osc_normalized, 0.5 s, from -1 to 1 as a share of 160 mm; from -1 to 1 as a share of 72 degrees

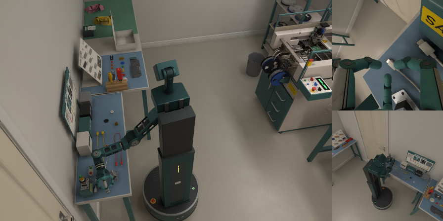R -174 507 892, -54 -3 -84, 84 6 -54, 31, tips 0 -24 136, 21 12 137, -21 12 137. Base. Camera -1061 347 2606, 63 -19 -75, -30 -95 -1

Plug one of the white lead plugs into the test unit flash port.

[0.002, -0.001, -0.170, -0.003, -0.002, -0.011, 0.58, 0.000, 0.000, 0.000, 0.000, 0.000, 0.000, 0.000, 0.000, 0.000, 0.000, 0.000, 0.000]
